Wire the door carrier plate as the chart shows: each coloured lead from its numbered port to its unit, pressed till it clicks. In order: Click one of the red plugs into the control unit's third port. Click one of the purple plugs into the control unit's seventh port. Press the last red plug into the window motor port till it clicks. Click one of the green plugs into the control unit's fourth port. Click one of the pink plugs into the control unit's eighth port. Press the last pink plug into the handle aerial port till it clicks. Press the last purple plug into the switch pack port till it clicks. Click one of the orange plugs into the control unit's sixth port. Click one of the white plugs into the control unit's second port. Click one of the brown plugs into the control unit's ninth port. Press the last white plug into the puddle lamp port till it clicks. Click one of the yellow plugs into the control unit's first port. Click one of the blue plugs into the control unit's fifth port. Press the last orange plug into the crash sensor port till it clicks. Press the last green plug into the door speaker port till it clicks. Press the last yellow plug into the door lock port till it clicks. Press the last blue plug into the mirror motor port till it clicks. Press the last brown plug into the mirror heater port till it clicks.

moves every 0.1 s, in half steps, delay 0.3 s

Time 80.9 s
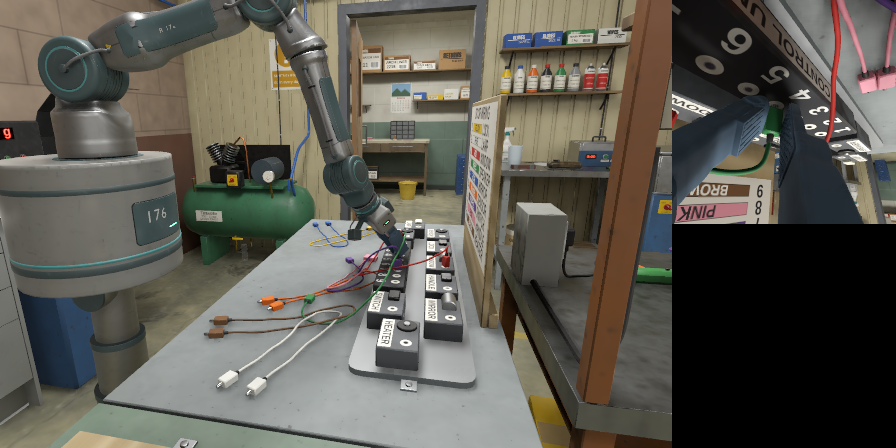C515 R538580489552577537458486589016e467444468

R496504502
R496498502
R496496502
hold
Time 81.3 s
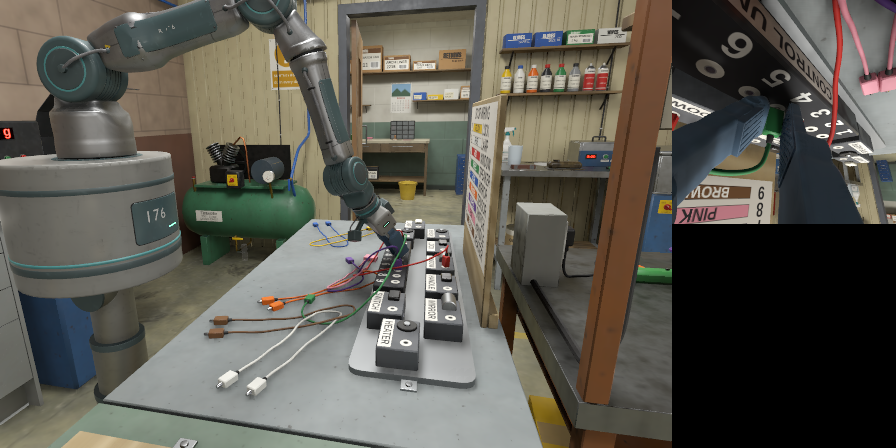C515 R538581489551578537458486590016e467444468

hold
hold
hold
hold
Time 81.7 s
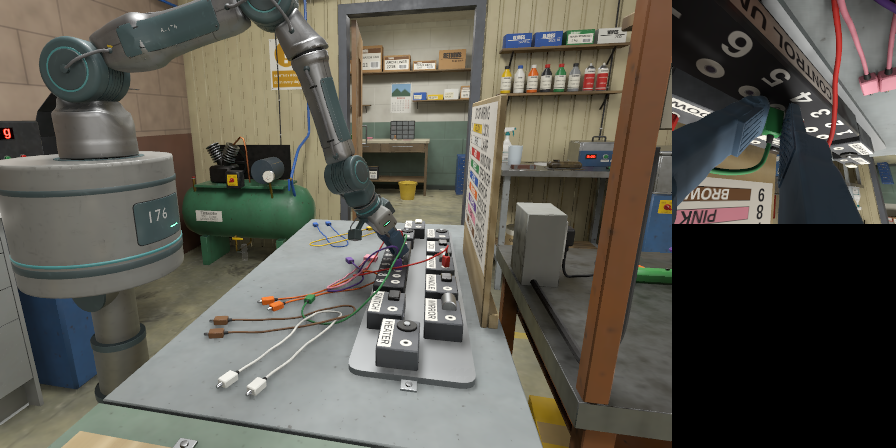C515 R538581489550579536458486590016e466443468

R497498500
R497500500
R497502500
R497506500
R497510500
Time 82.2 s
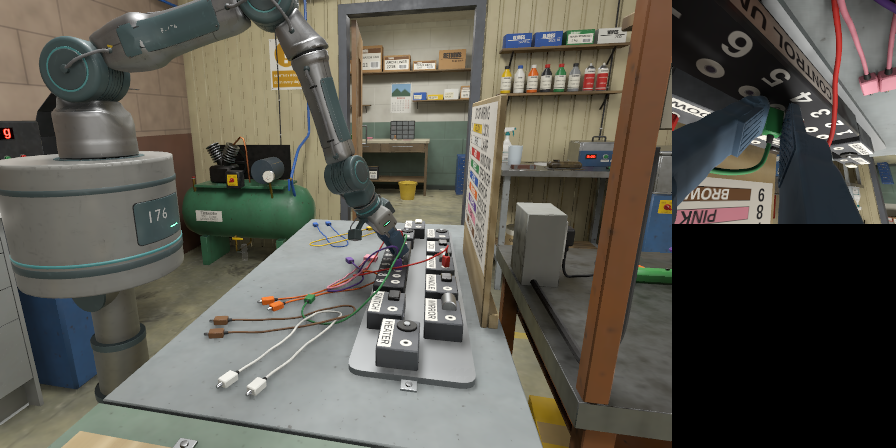C515 R538581489550578536458486590016e466443468

R499516502
R499522502
hold
hold
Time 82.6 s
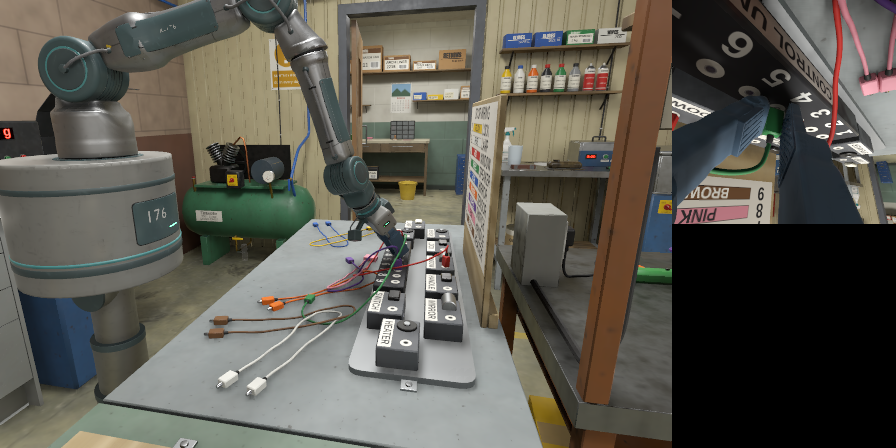C515 R538581489551578537458486589016e467444468

R499510502
R497500500
R497498500
hold
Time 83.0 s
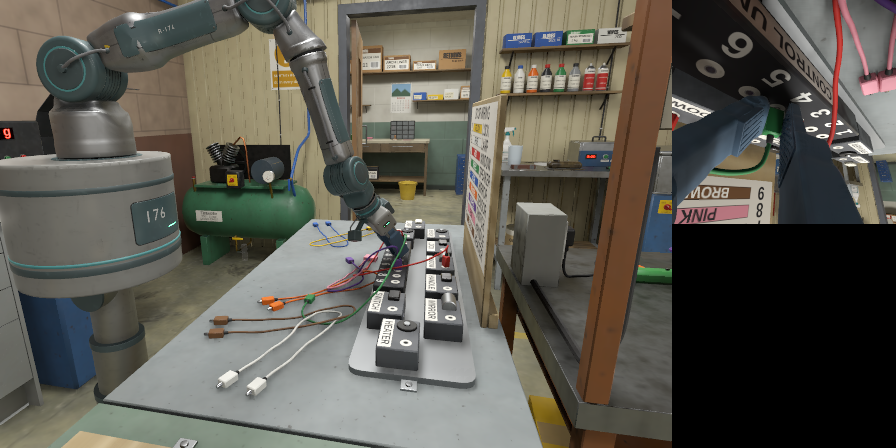C515 R538581489551578537458486589016e467444468

hold
R496496499
hold
hold
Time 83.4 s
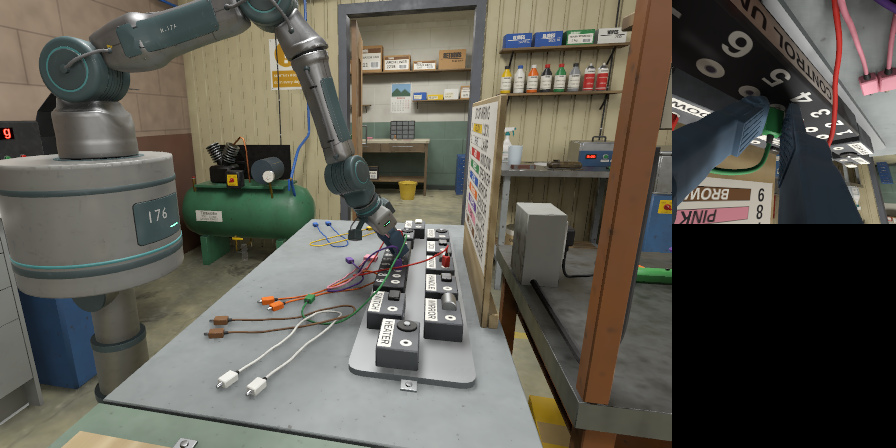C515 R538581489550578536458486590016e466444468

hold
R496496499500500500510
R496496499500500500505
hold
hold
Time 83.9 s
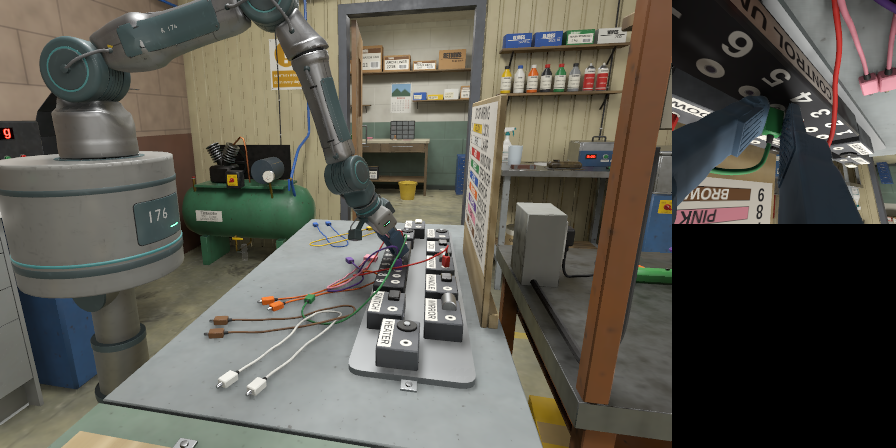C515 R538581489550578536458486590016e466443468

R498496499498500499500
R498496499492500497500
R498496499486500495500
R497496498480498493500
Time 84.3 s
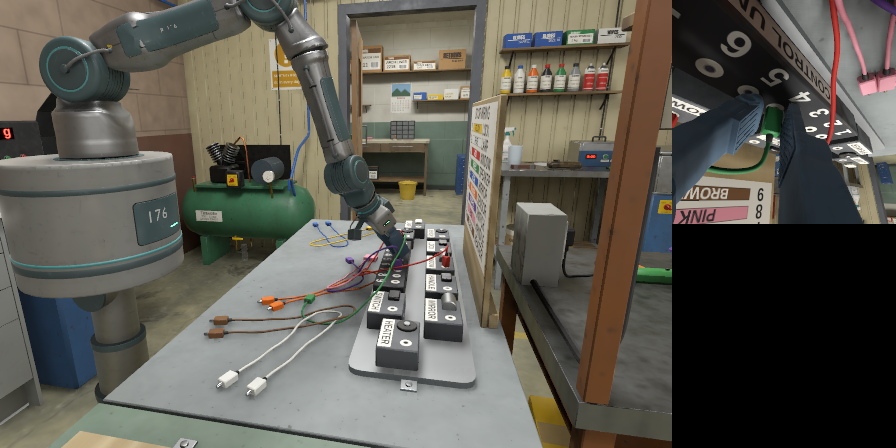C515 R538580489550579536458486590021e466443468

R496496499483498493503
R496496499491500496500
hold
hold
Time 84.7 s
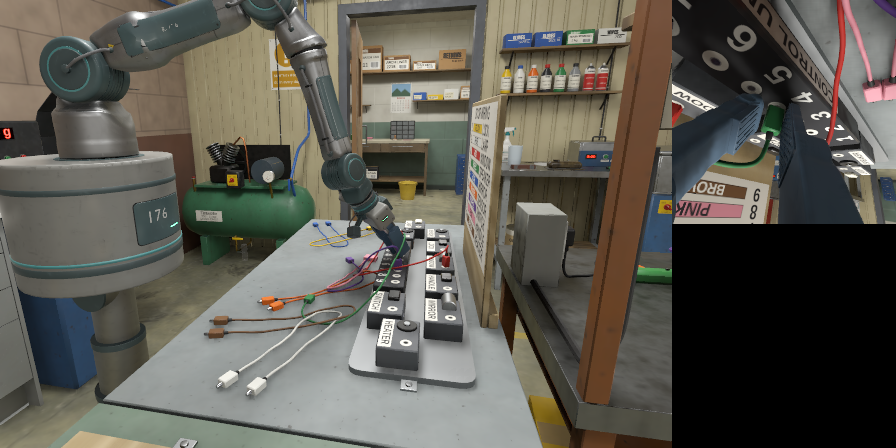C515 R538580489554580527457499590022e466441472

hold
hold
hold
R497496498
R497496498500500500476
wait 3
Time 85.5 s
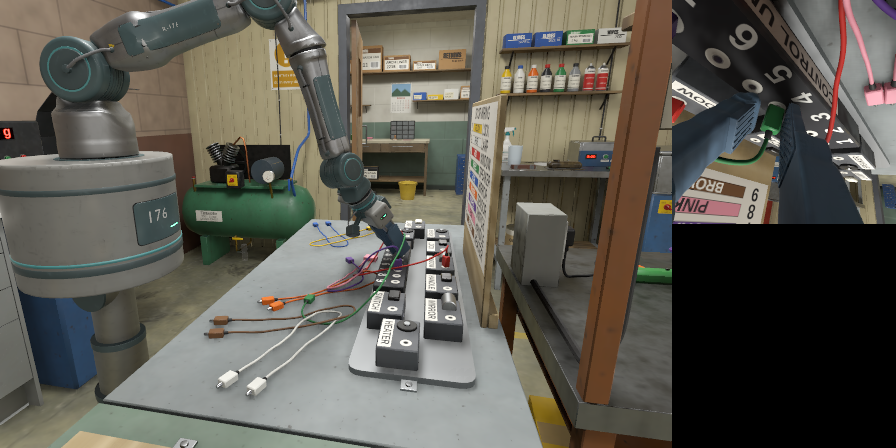C515 R538580489554580526457500590024e466441473

hold
hold
hold
R500502497
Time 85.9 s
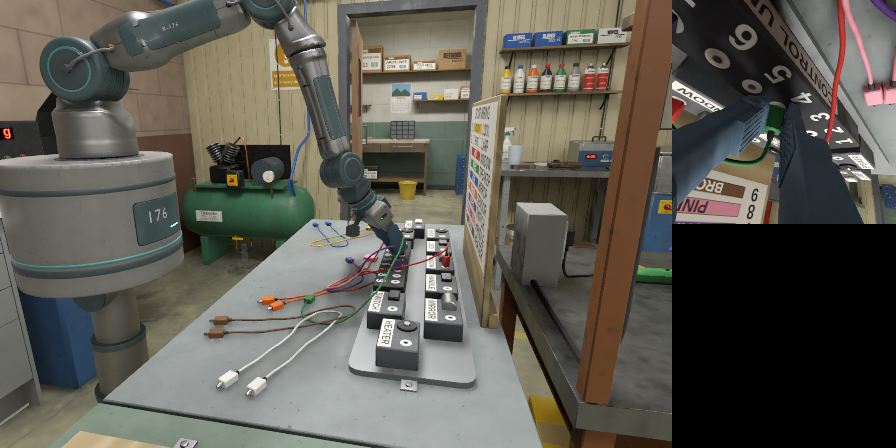C515 R537580489554580526457500590015e466441473

R498508499
R500516500
R500522500
hold
R498516499
R498506499
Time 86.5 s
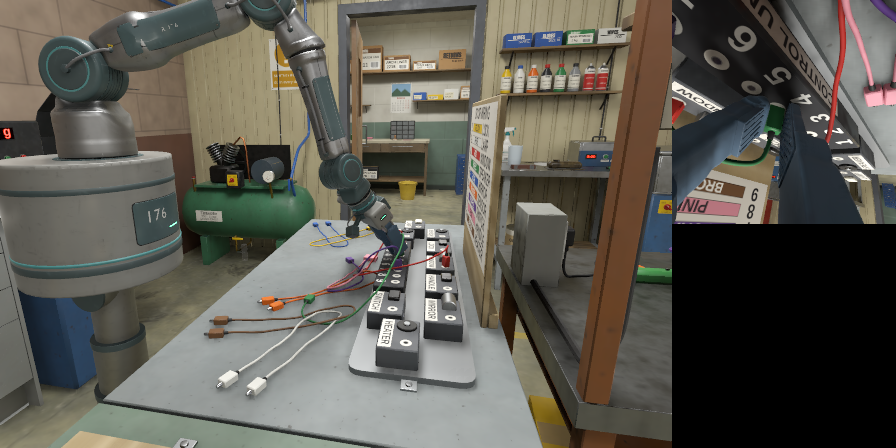C515 R538581489555579526457500590015e466442472

R500496497
R498494496
hold
hold
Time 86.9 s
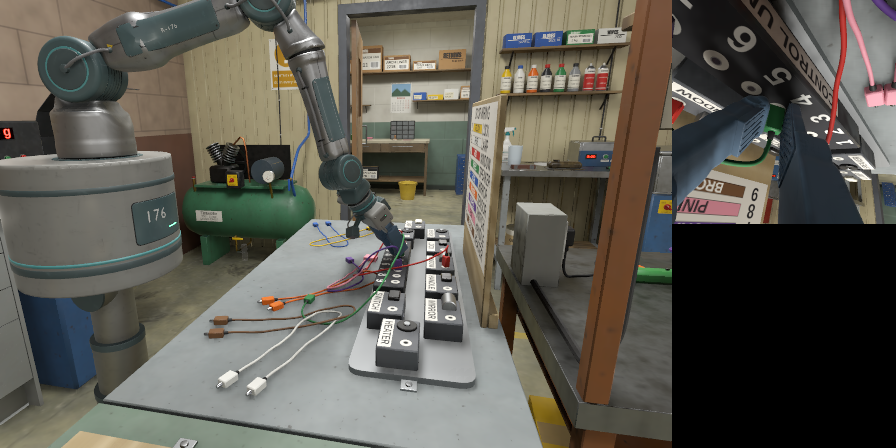C515 R538581489554580526457500590015e466442472

R496496499500500500500
hold
hold
hold
R496496499500500500510
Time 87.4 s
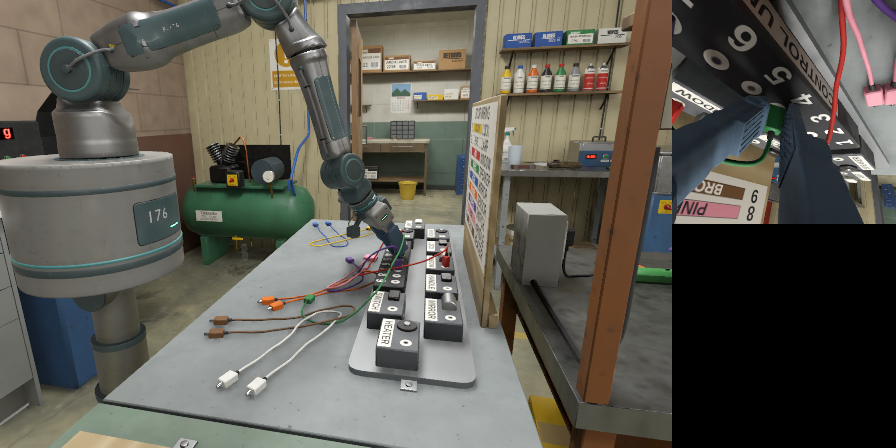C515 R538581489554580526457499590016e466441472

R496496499500500500506
hold
R497496498
R497494498
R494488495
R486474492498502499500
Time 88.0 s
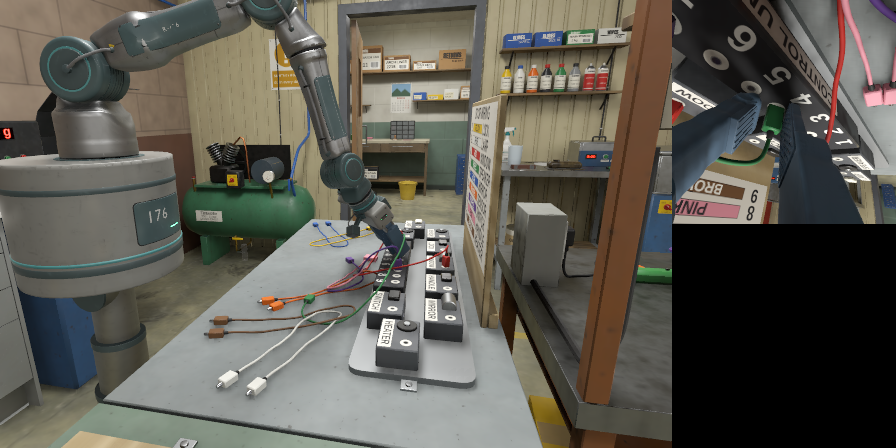C515 R537580489554580526457499590022e466441472

R474458488501504498500
R467448488509510501500
R464446491521522508500
R466454500534536515503
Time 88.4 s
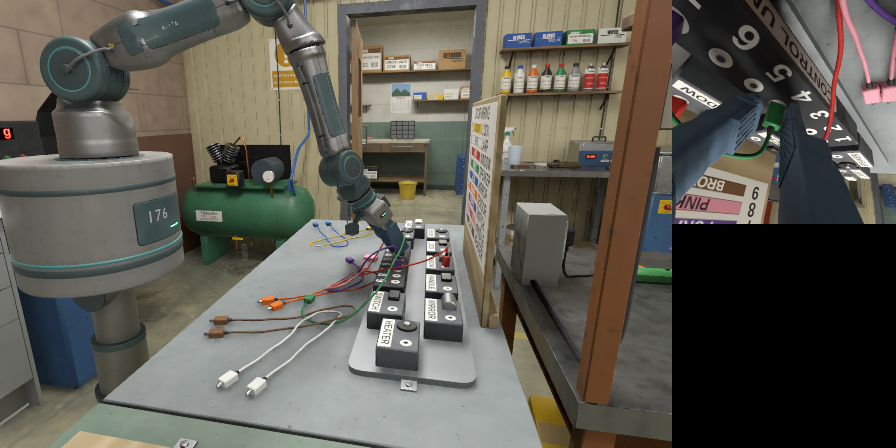C515 R536577488554580525457500590022e464436472

R473468510546552521503
R478482516556562526500
R479490519561564532500
R479496519561566535500
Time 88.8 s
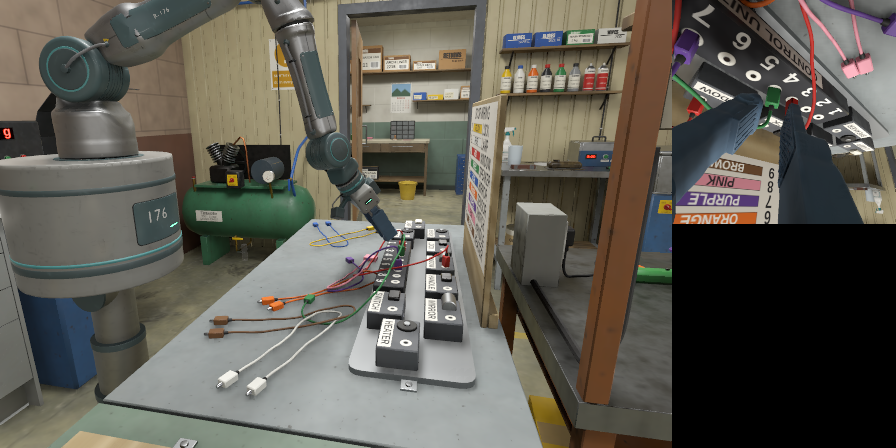C515 R529567487554579529477480595022e459427470

R479500519562566538500
R479504522561564539500
R480508520560564544500
R479512519559562545500
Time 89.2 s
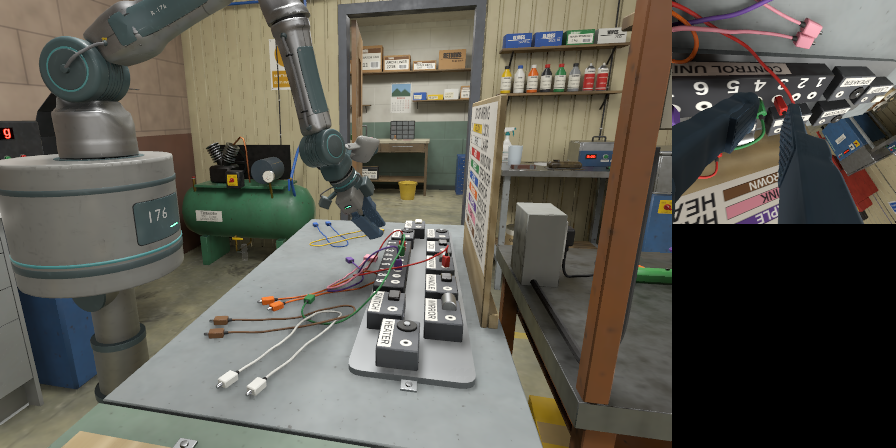C515 R525566491552577538530442576025e460427468

R479514519559562548500
R479518519557560551500
R481526519553556553500
R483532520546550549500
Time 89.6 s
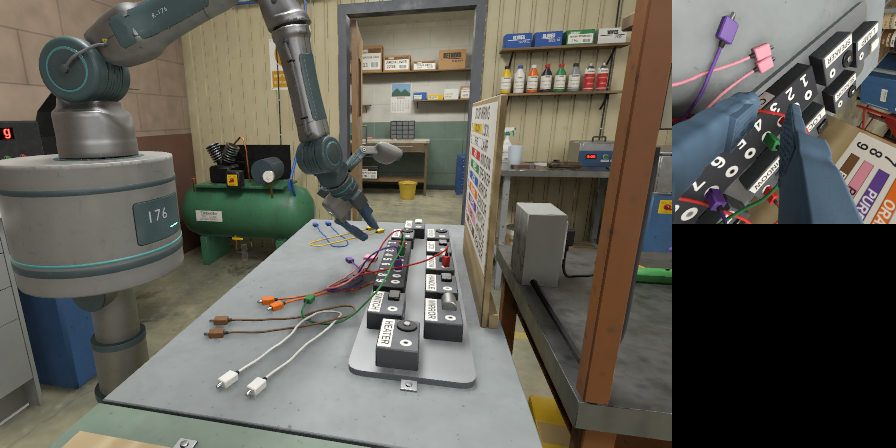C515 R521568496547573548574437523025e461431466

R489538519535540540500
R494538518523526526500
R501530516511512513500
R500520510504504505500
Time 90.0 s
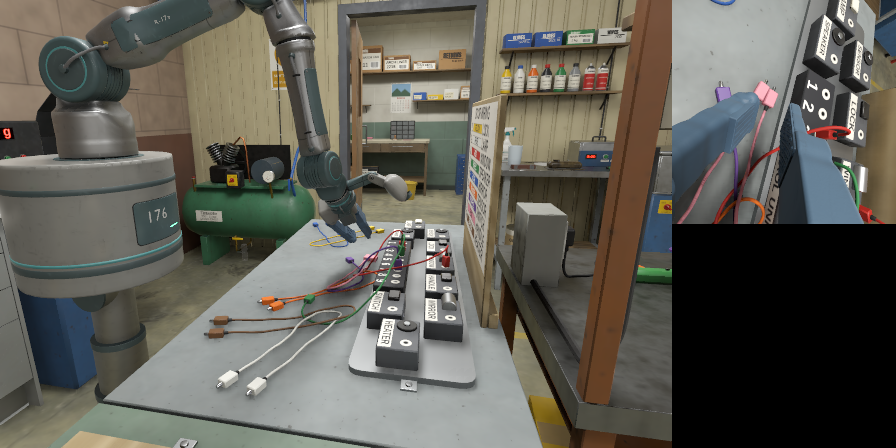C515 R518575500542570558591470471025e465440465

hold
R498500499
hold
hold
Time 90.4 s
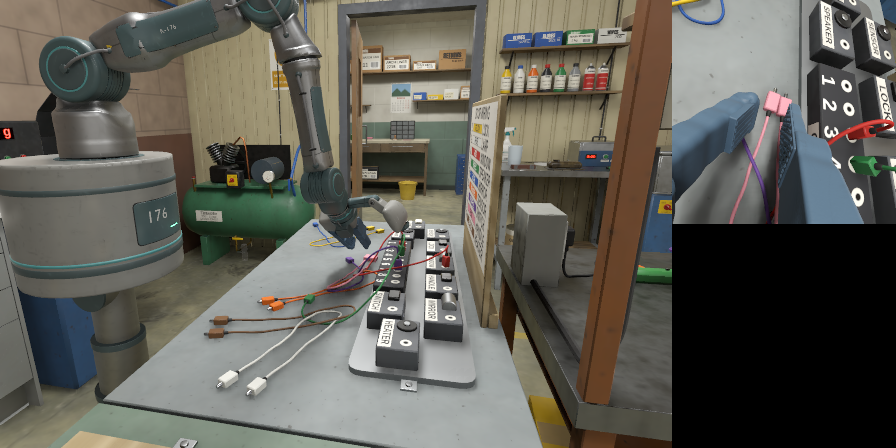C515 R518581503540570560590481461025e467445466

R501508506493502517515
R505520514484502535500
R511522515479502542500
R509522514479502539500
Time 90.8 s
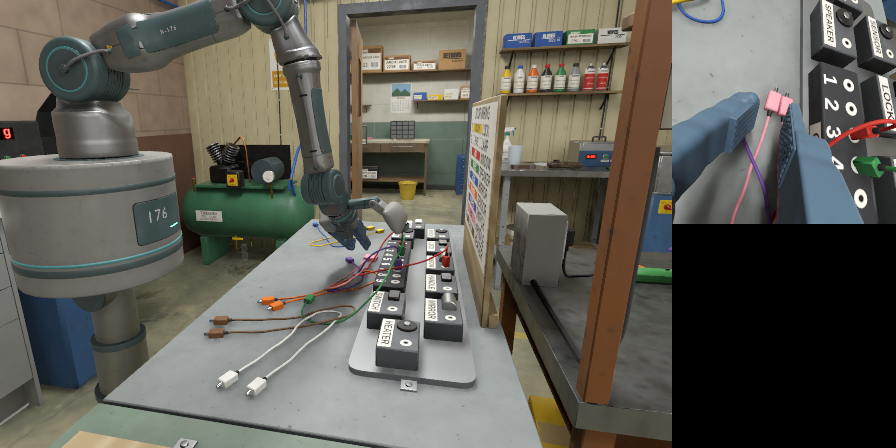C515 R518582503537572558591485461025e467445467

R507520508482504531500
R502520501490502517500
R497518498
R494514498
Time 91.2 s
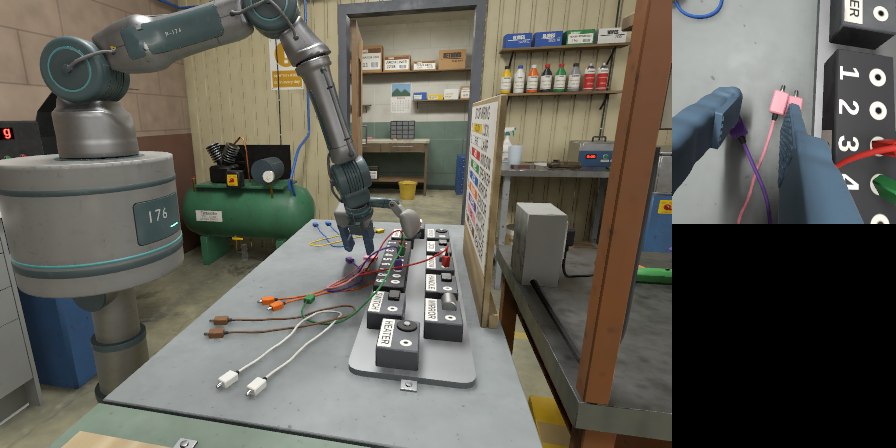C515 R521587506515587547592505461040e467447475

R496508499
R497506500
R492504501
R478504506
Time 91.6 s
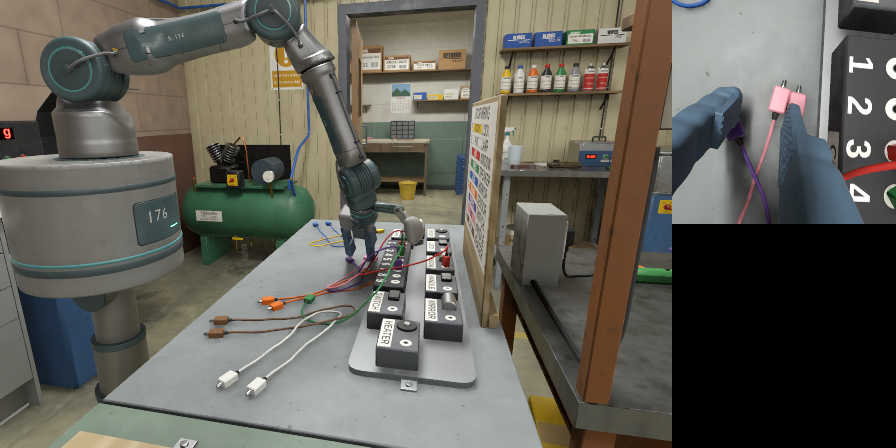C515 R521591506513588546592507461040e468450476

R470498510
R480488507499500502500
R493472500504498495487
R490456493514494481500
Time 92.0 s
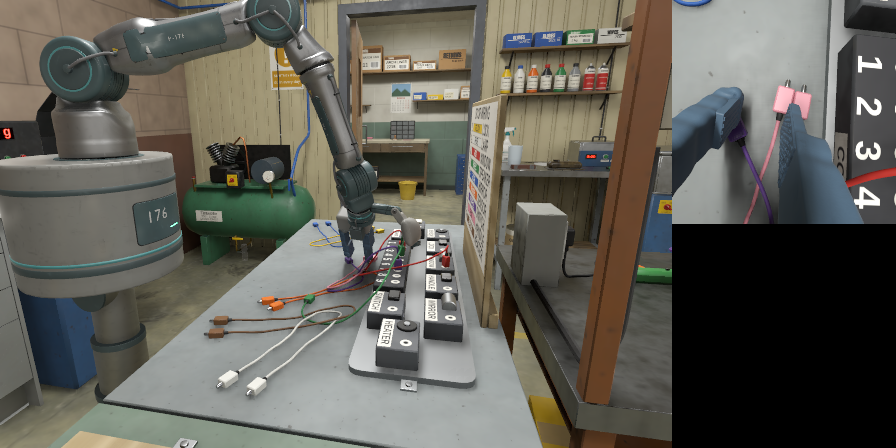C515 R518591507513588546592507461039e468449476

R485452487528490466500
R484462481537486455500
R490476480536486454500
R495488486523492472500
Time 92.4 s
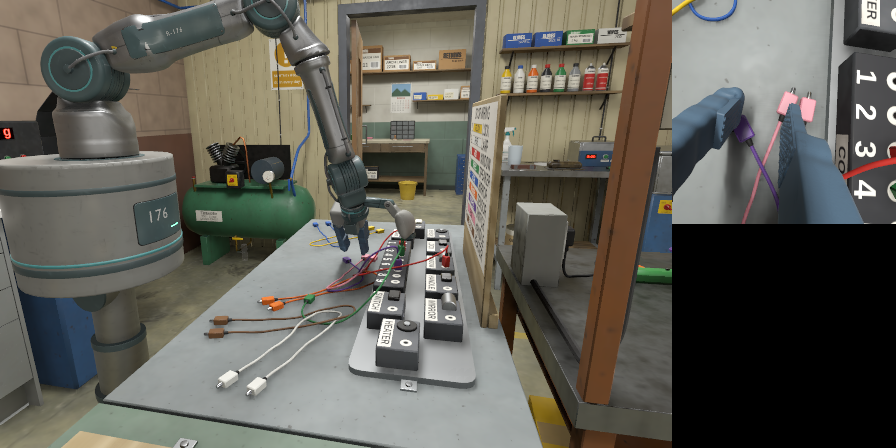C515 R516584507522581554593499464026e467444472

R498494496510498490500
hold
hold
R503508512496510499500
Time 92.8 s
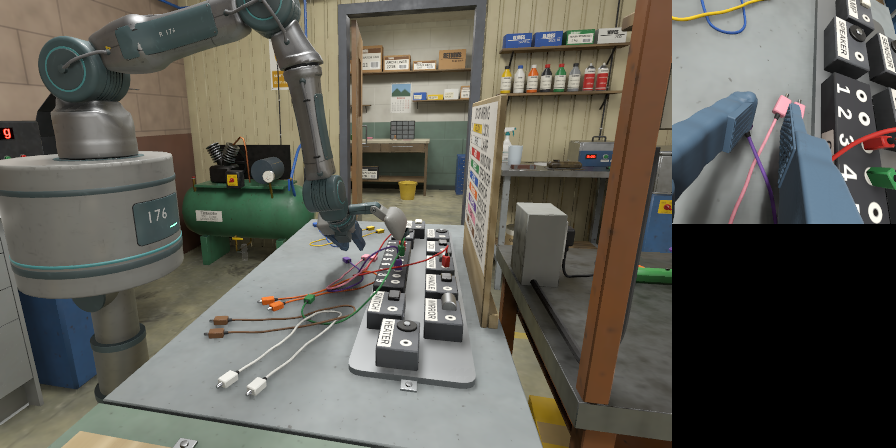C515 R515581504533565568594484469026e467448463

R511518523493520500500
R514524532490528500500
R513524529490528500500
R509522521493518500500
